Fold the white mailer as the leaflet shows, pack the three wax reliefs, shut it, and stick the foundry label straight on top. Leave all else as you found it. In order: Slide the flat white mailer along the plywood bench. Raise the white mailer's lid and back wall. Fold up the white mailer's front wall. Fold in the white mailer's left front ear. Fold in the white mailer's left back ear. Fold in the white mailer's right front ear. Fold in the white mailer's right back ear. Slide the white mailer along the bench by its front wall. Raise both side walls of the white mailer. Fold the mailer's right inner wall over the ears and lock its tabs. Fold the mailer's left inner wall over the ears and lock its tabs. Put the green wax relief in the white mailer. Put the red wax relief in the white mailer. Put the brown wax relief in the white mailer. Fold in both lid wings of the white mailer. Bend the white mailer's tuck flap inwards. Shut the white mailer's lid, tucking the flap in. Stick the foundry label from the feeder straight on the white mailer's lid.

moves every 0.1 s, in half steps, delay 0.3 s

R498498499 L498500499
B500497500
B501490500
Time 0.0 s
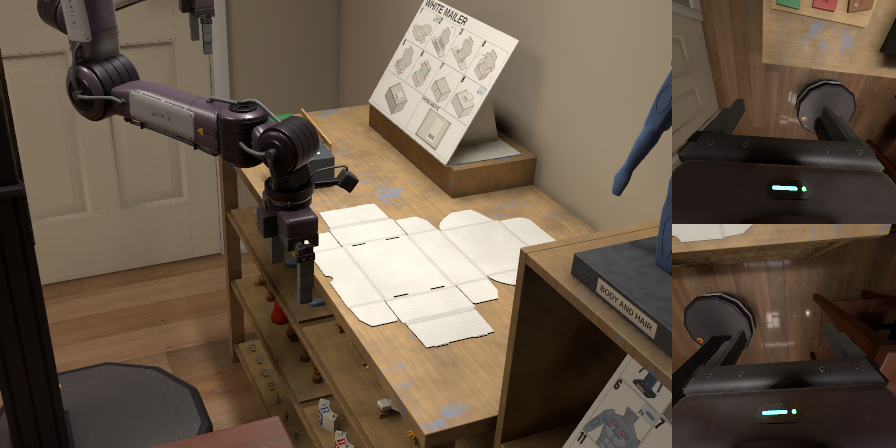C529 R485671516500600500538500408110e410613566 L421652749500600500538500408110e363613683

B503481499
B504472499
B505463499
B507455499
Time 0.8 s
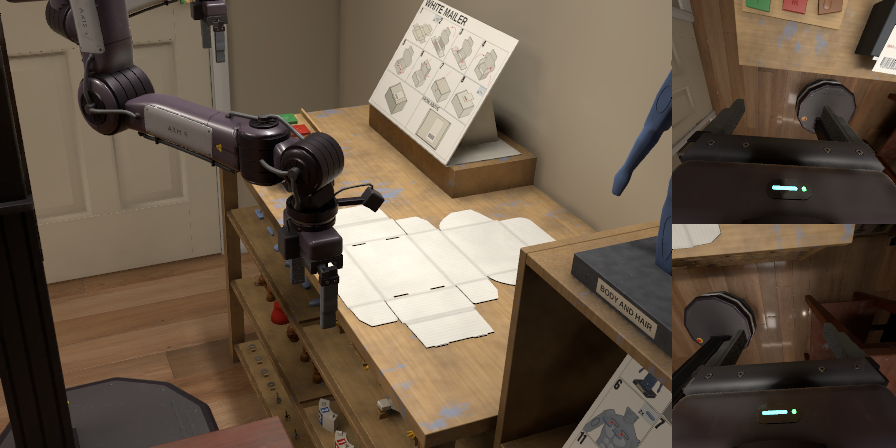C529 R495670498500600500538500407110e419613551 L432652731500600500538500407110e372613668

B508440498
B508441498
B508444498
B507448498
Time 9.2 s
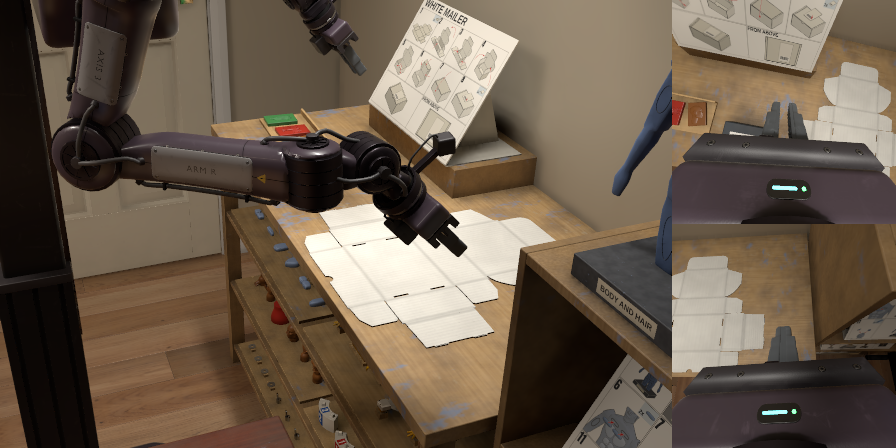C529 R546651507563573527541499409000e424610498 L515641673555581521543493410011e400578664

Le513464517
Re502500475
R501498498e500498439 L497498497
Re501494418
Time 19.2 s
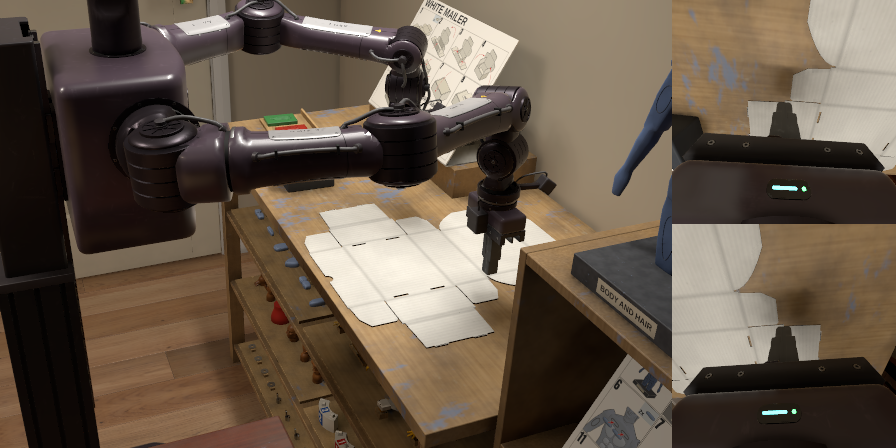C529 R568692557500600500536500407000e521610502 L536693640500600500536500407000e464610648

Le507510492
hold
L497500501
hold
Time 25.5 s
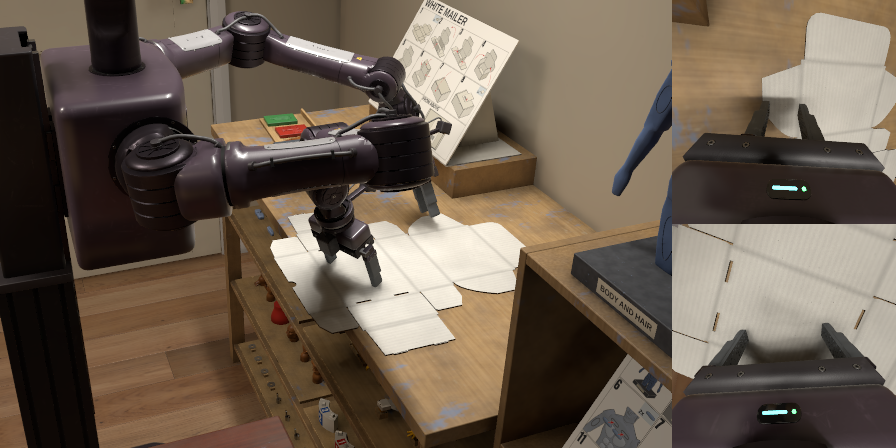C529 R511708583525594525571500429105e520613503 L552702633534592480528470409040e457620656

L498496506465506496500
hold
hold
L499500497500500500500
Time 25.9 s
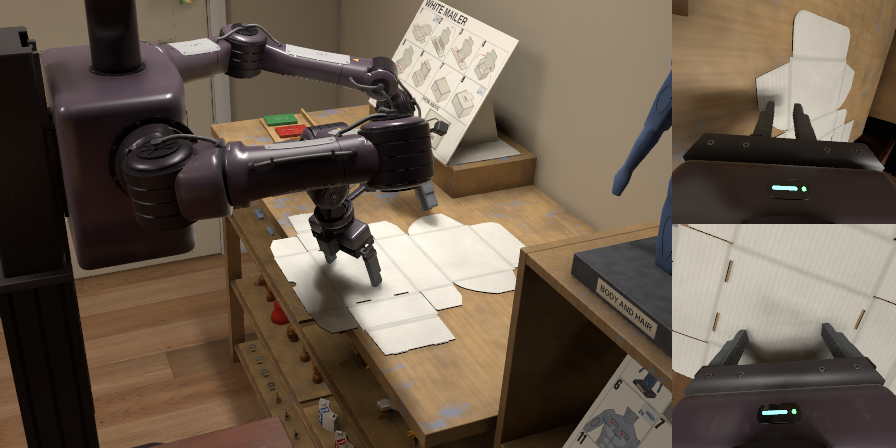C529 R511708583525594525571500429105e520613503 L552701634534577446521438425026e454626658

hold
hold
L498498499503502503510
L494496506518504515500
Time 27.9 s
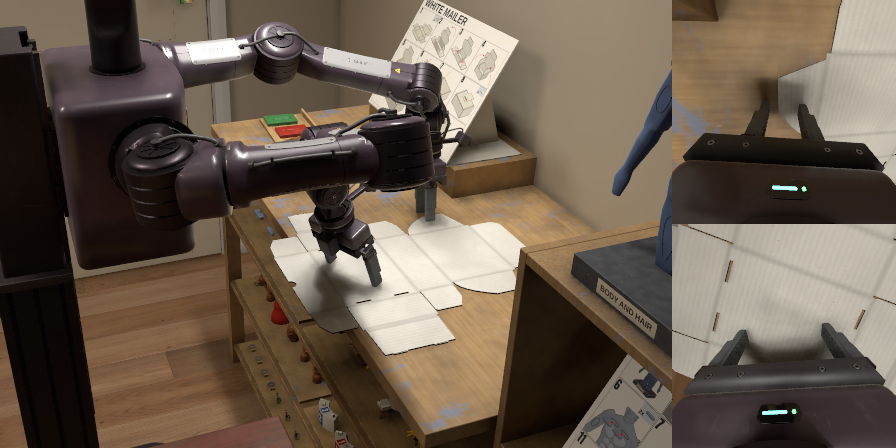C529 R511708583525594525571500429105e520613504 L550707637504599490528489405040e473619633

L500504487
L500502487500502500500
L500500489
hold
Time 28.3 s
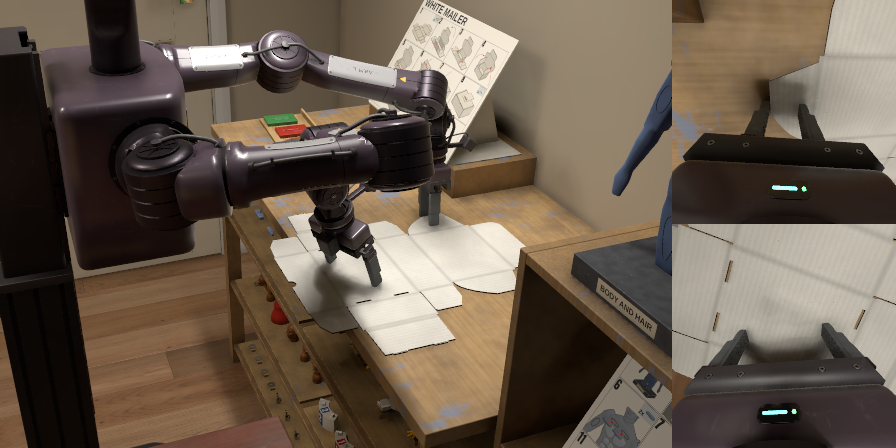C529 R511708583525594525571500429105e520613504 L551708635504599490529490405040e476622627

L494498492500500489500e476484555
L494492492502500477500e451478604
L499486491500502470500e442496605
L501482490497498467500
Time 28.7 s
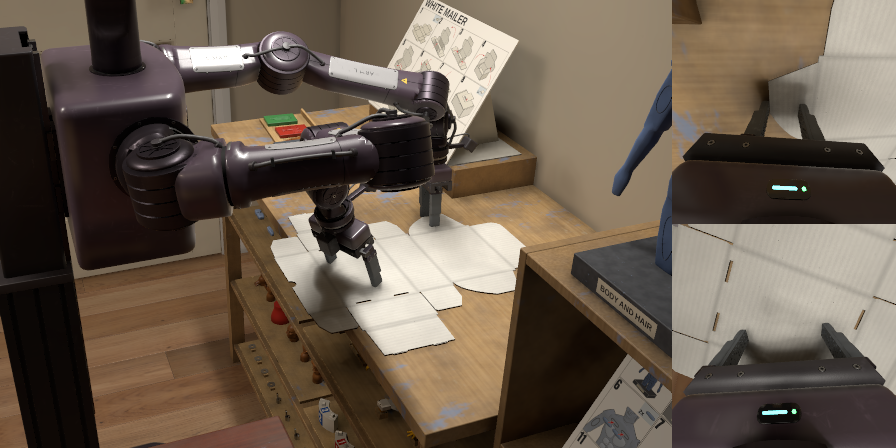C529 R511708583525594525571500429105e520613504 L552708635504600492528491404041e476622626

L504482489492494468500
L503480492485494478500
L502478494474496489488
L502478494465502496500
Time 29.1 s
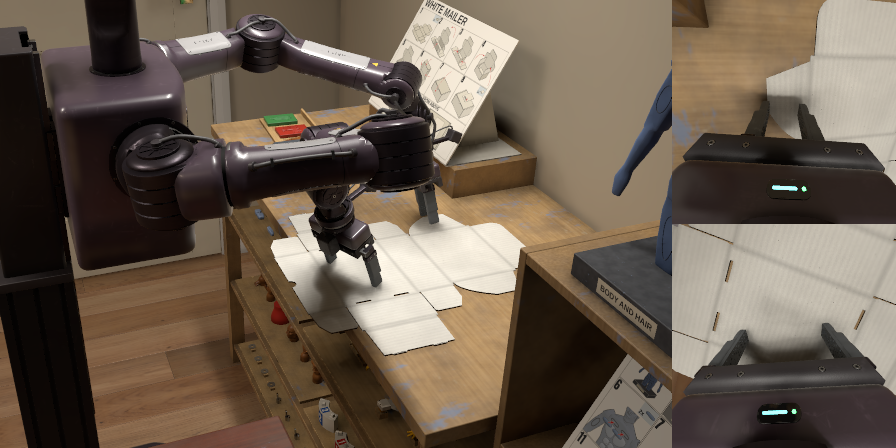C529 R511708583525594525571500429105e520613503 L551706633526596492527485405040e464619648

L501484496458508498486
L502488501446510496500
L498494506442510497500
L498496506463508497500
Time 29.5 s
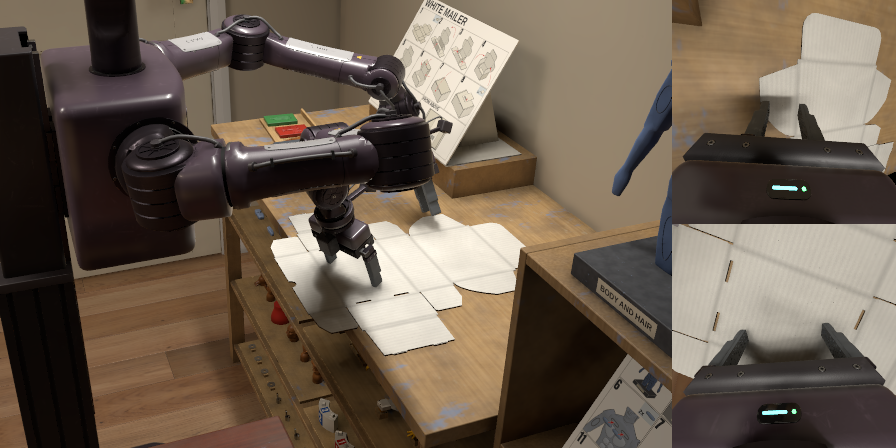C529 R511708583525594525571500429105e520613504 L552702632534590473526464410040e456621656

hold
L499498497498500499500
hold
hold
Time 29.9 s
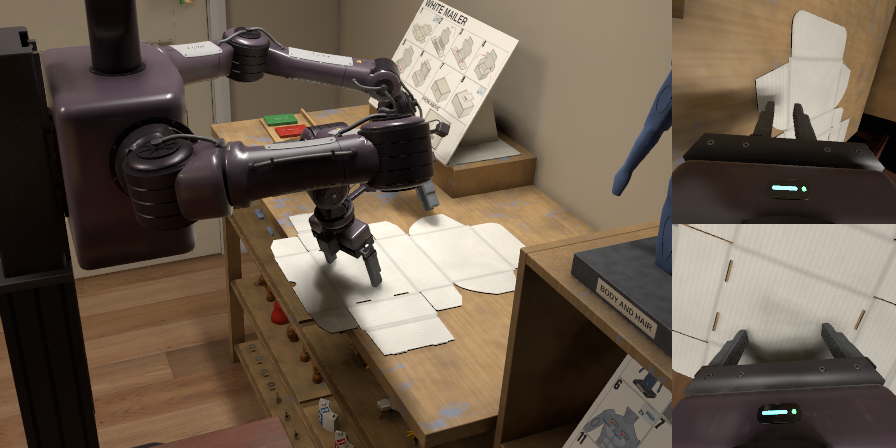C529 R511708583525594525571500429105e520613503 L552700634533576444519436425026e456627656

hold
L496498505519504513514
L492496510538508526500
L495500509545508529500e570452416
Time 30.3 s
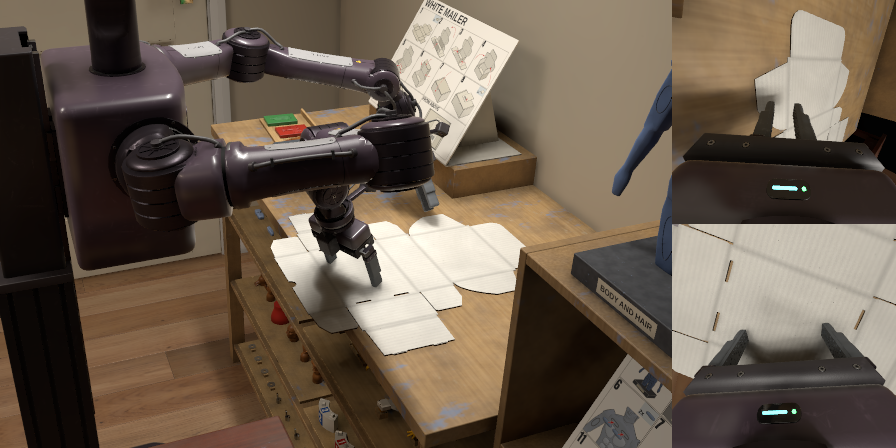C529 R511708583525594525571500429105e520613504 L552700634533576444519436426026e455628656

L494514511547506529500e569466399
L495528509548504525500e563494393
L499536502548502521500e552514393
L500532494530500511500e532524427
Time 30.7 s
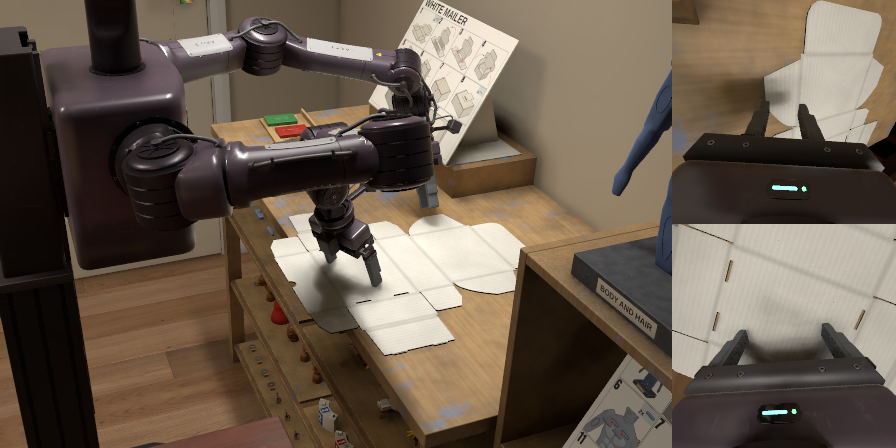C529 R511708583525594525571500429105e520613504 L551701636516592464525461411040e465620647

L501520492512500502500e514522465
L495512496e505514485
L495506496e503510491
Le503508492
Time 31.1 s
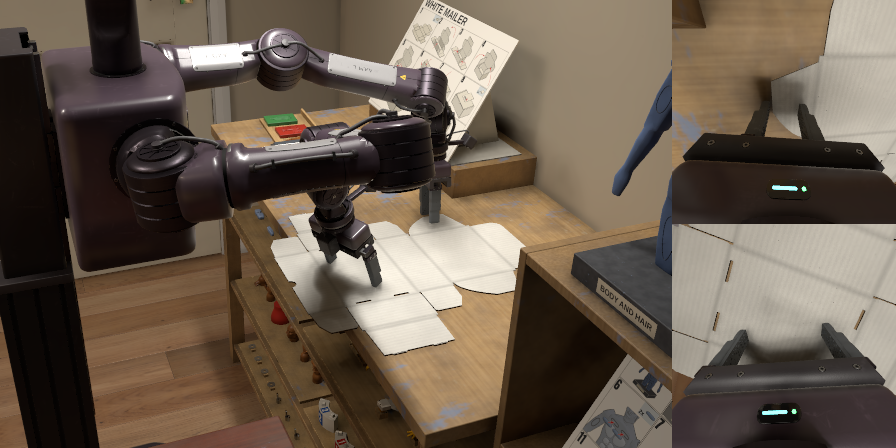C529 R511708583525594525571500429105e520613504 L552708636504599489527489404040e475621628

hold
hold
L498502495
L498500493
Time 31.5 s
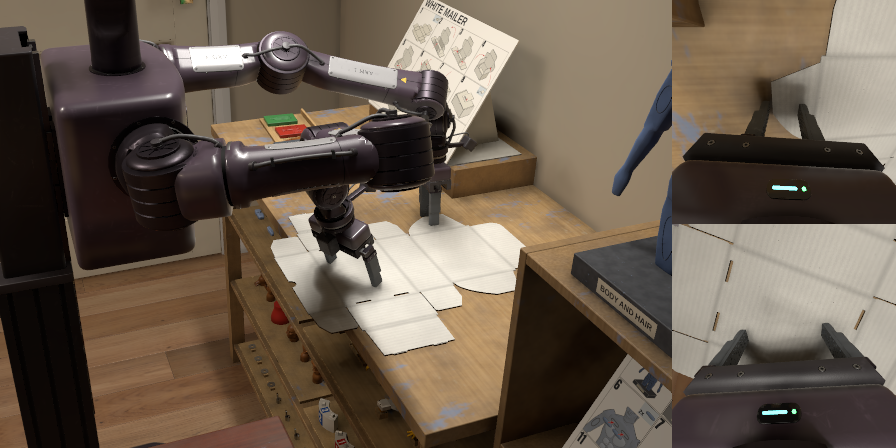C529 R511708583525594525571500429105e520613504 L551708636504599490527490404040e476622627

L500500489
L500500489
L500500489
L500500489
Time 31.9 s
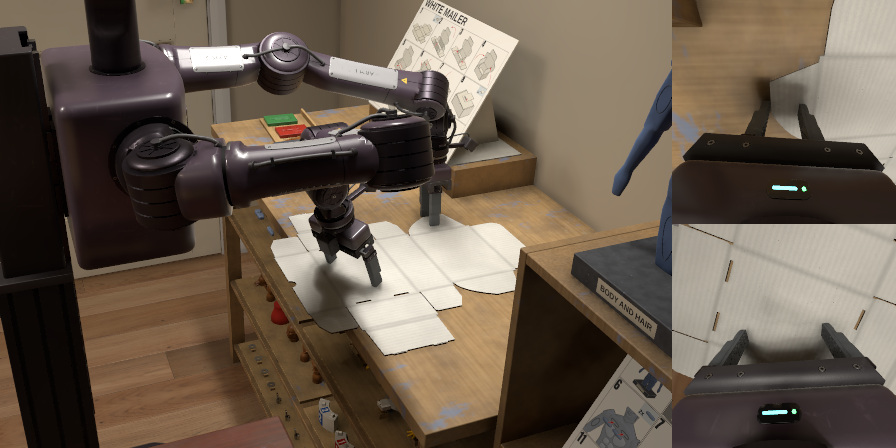C529 R511708583525594525571500429105e520613504 L552708635504599490527490404040e476622626

L500498489
L500494489
L497490490
L497490490
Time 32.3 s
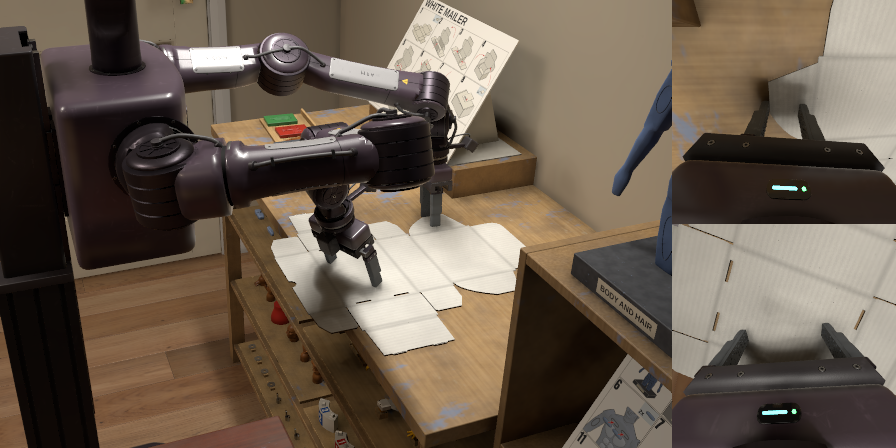C529 R511708583525594525570500429105e520613504 L552708635504600491527490404041e476622625

L497490490
L497490490
hold
hold
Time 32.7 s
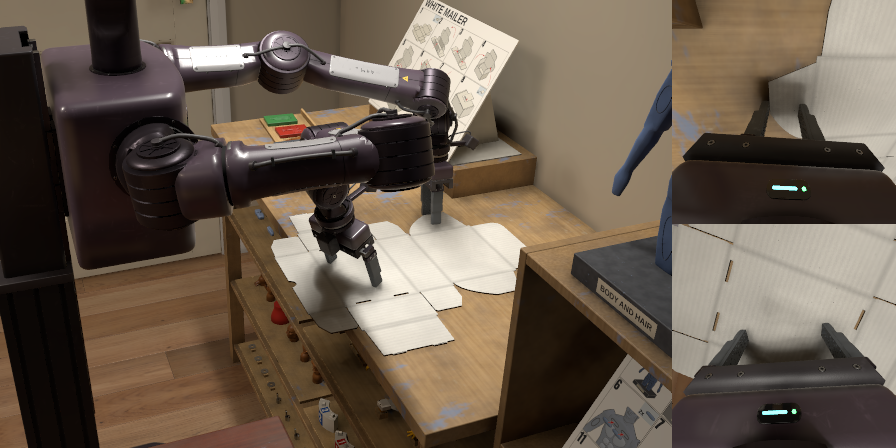C529 R512708583525594525570500429105e520613504 L552707635504600491527490404041e476621625

hold
L494502492499502491500e481484553
L494500492501502479500e457478599
L497494490499500472500
L503490492497496467500
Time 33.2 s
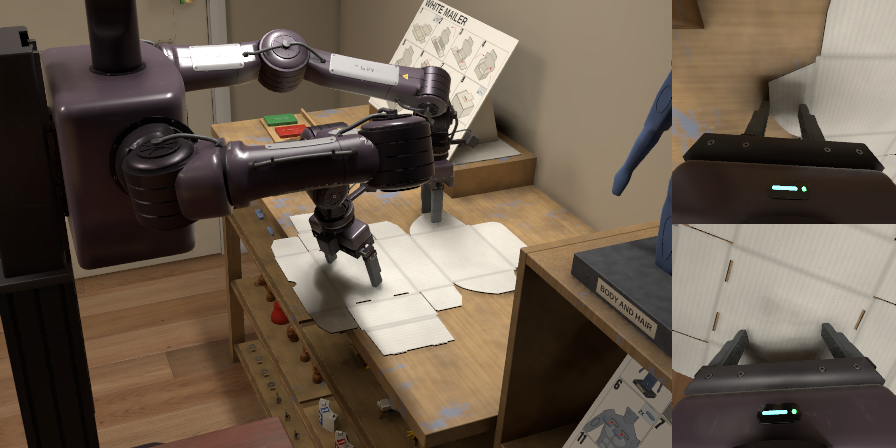C529 R512708583525594525570500429105e520613504 L552706634504600491527490404041e476621625

L502490494494492468500
L501484496486492478500
L501484496483496488500
L501488496481500493500
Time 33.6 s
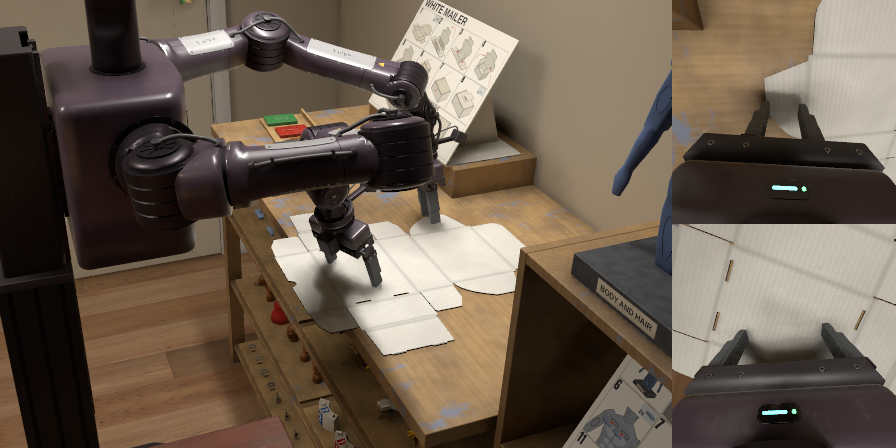C529 R512708583525593525570500429105e520613504 L552706633523597492525486404040e465617647

L499490496484504498500
hold
L499496497496502499500
L499498497498500499500
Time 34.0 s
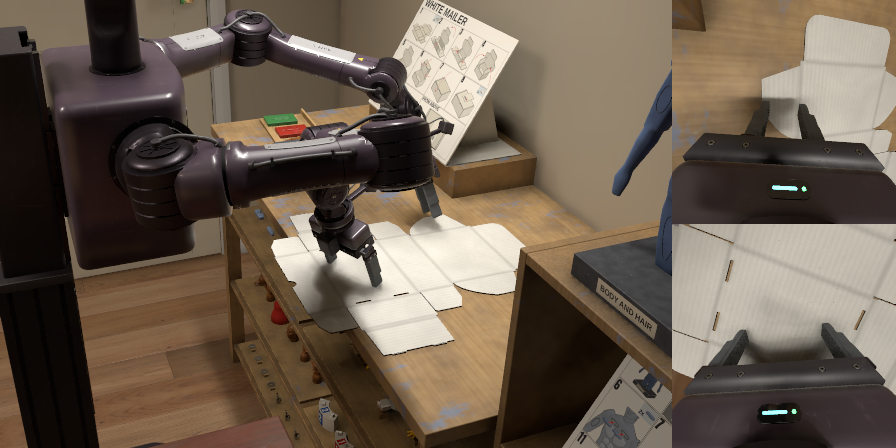C529 R512708583525594525570500429105e520613504 L553703632534592482526472408040e457619655

L498500499
L499502504503500503500
R499518497 L497506514508502513500
L497508520511504523500
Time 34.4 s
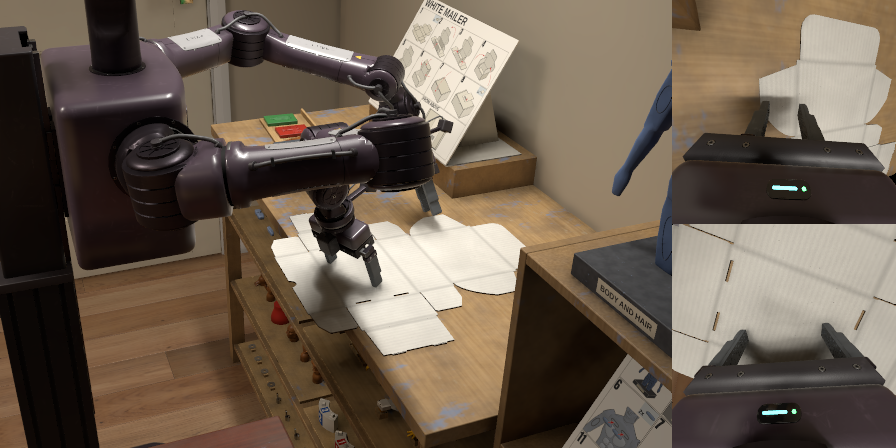C529 R512708583525594525570500429105e520613504 L552702632535591478525468409040e456619656

R499520497 L498512518512504527500
R499522497 L497516514513504528500
L496520505512506527500
L496520499509506522500e558536378
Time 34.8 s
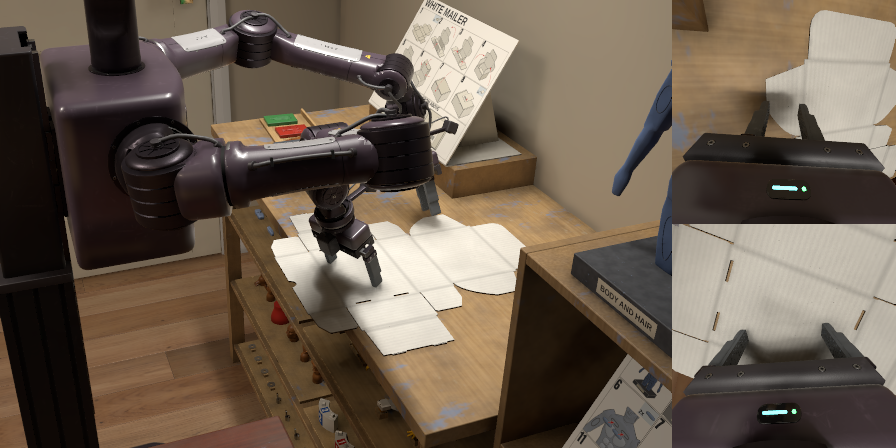C529 R512708583525594525570500429105e520613504 L552703635525595482526475407040e462618650

L503512492506504513500e533528412
L505508491e514512460
L501506492e505506487
L498504493e503506492
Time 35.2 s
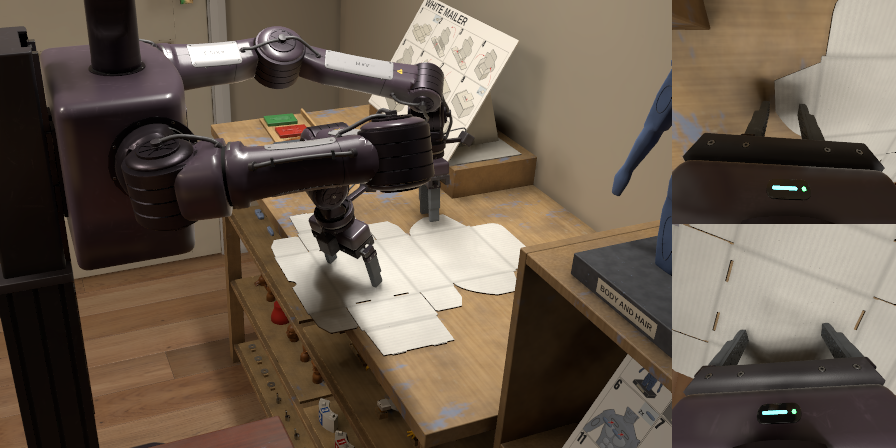C529 R512708583525593525570500429105e520613504 L552707636505599488526487404040e475622628

L499502491
L500500489
L500498489
hold
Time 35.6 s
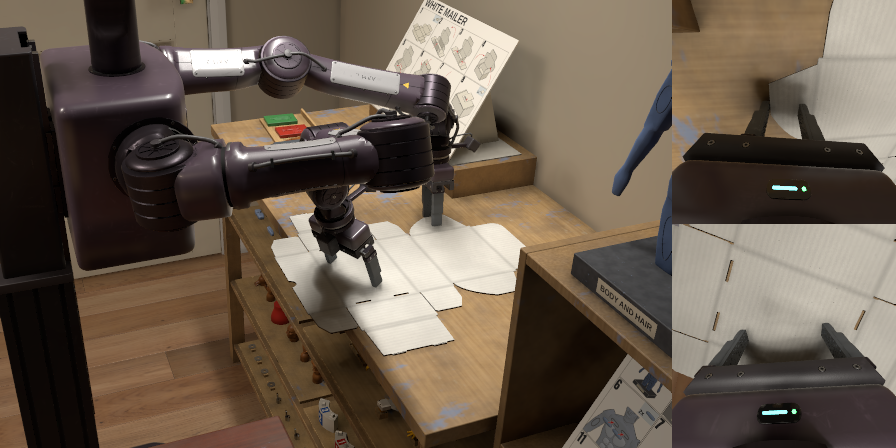C529 R512708583525594525570500429105e520613504 L553708635503599490526489404040e477623623

L496500492501498492500e487486544
L497498490504496482500
L501494492505494479500
L503494491504492476500
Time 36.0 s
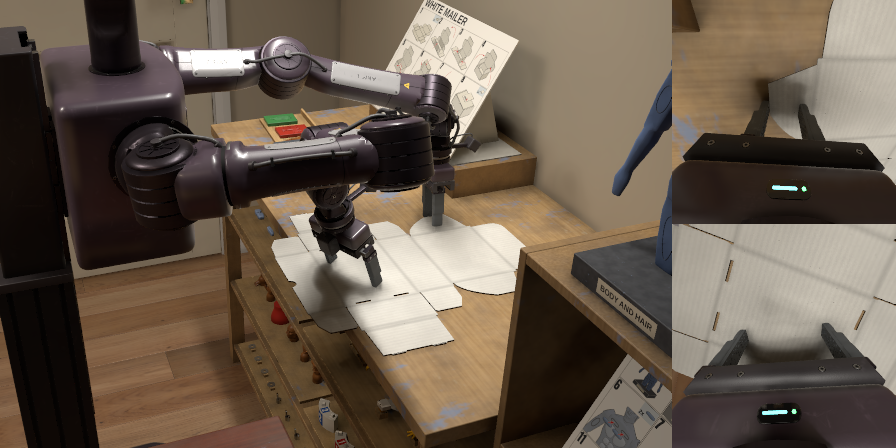C529 R512708583525594525570500429105e520613504 L553708635503600491526490404041e477623622

L505496491502490475500
L505496491500488477500
L503494491491490482500
L503492491479492488500
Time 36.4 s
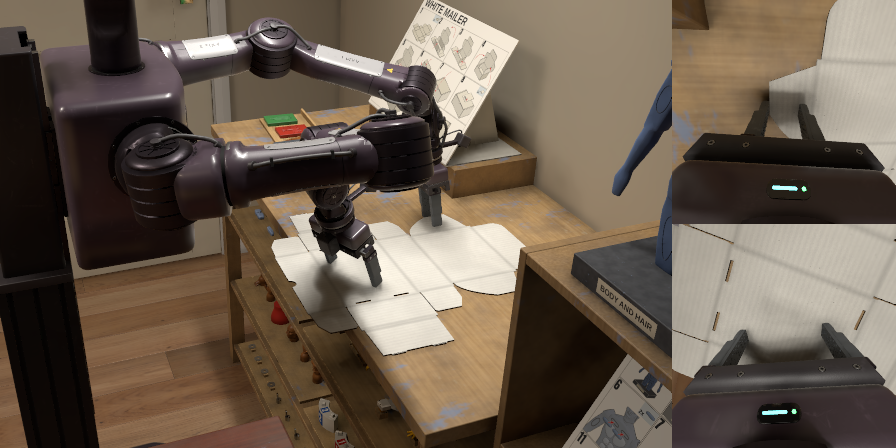C529 R512708583525594525570500429105e520613504 L553708634518598497530492405041e469618641

L504490489471494492500
L504488489469496491500
L502490488479500495500
L502496488
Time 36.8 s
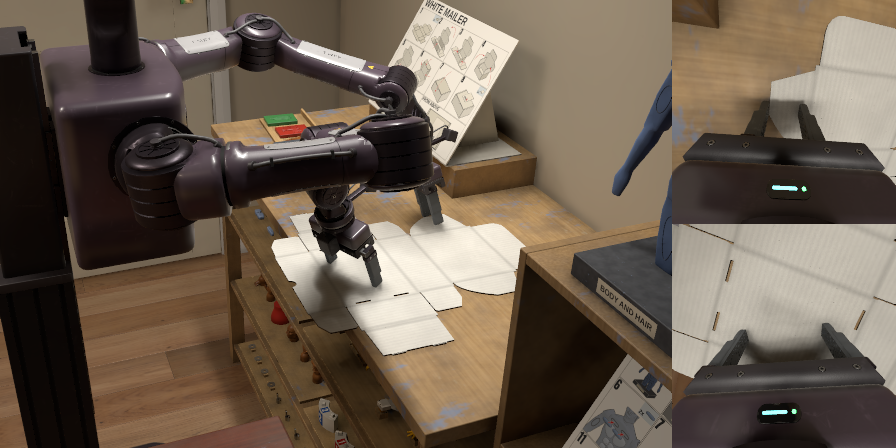C529 R512708583525594525570500429105e520613504 L553707635530595495537483408041e462619650

L502498488496500499500
hold
hold
L500500494501506509500
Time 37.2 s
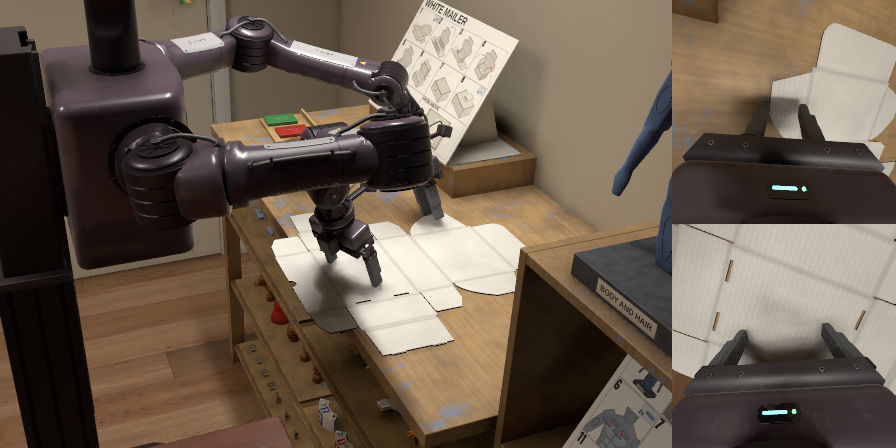C529 R512708583525594525570500429105e520613503 L553706635533593483537470412041e458621654

L496500499505512517500
L496502505508512520500
L495504509509512522500
L494506504509512522500
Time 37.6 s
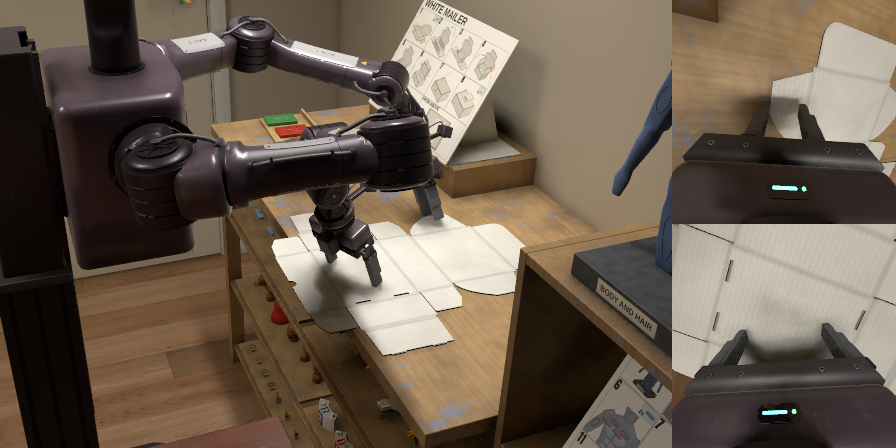C529 R512708583525594525570500429105e520613503 L553706634531594483537471412040e460621652

L495506502509512522500e555508398
L495506502508510520500
L499502502507508515500
L498502499504508512500
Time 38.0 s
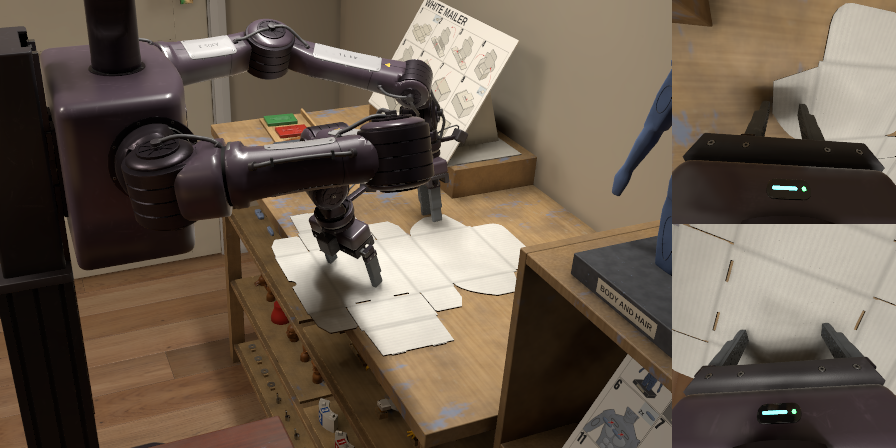C529 R512708583525593525570500429105e520613504 L552707636514598486532483407040e470620639

R497522497 L499504496
L497508497
L498508495502500501500e501500498
L499502491
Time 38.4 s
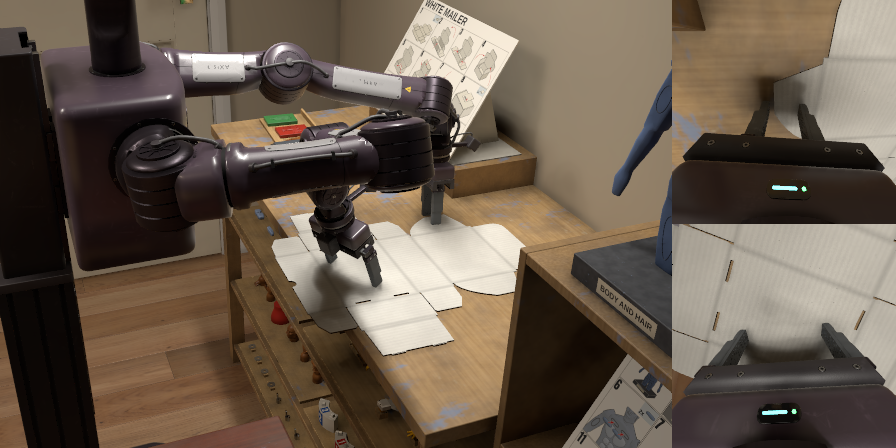C529 R512708583525593525570500429105e520613504 L553708636500600490527491404040e478625619

L500502487
L500500487498500499500
L500498489
L496500492499500497500
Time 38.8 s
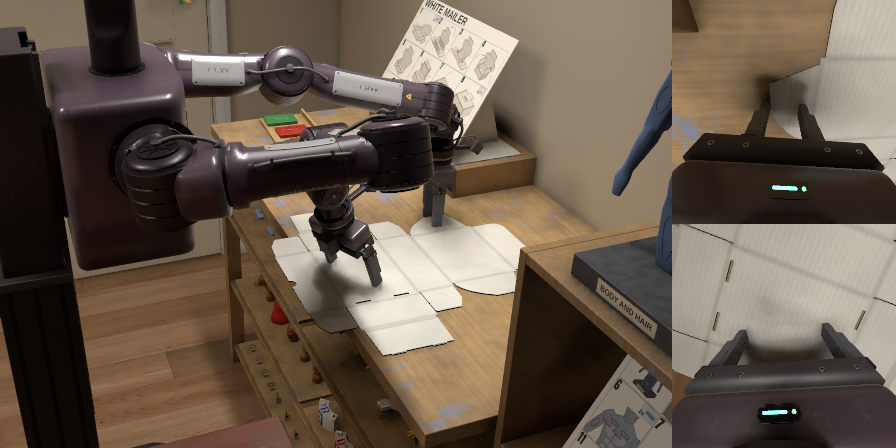C529 R512708583526593525570500429105e520613504 L553709635499600492526492404040e478625618

L496502494501498490500e491484537
L494498494503500484500
L496492494505504479500
L498492493507504473500
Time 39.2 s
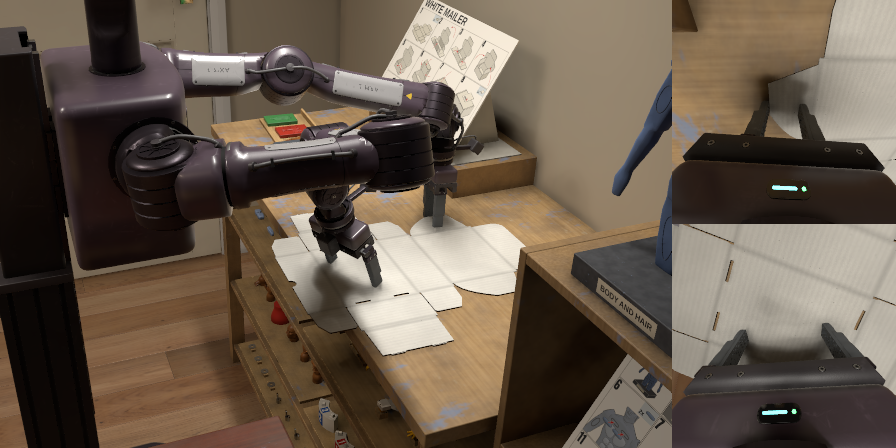C529 R512708583525593525570500429105e520613504 L553708634500600493527493404041e478625618

L501492492508502471500
L501494492504500476500
L501496492501500485500
hold
